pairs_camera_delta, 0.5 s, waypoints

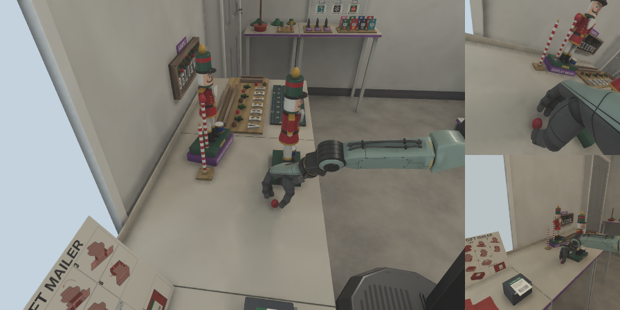R 145 144 965, -14 85 50, -60 -47 64, 40, tips 20 27 148, 31 85 150, 8 86 149, -13 48 80. Base. Camera 739, -3 -79 -61

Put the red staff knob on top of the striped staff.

position x=-1 y=+11 z=+6 grip=+1 thumb thumb_x=+0 thumb_y=-1 thumb_z=+0 index index_x=+0 index_y=+1 index_z=+0 middle middle_x=+0 middle_y=+0 middle_z=+0 ring ring_x=+0 ring_y=+0 ring_z=-1
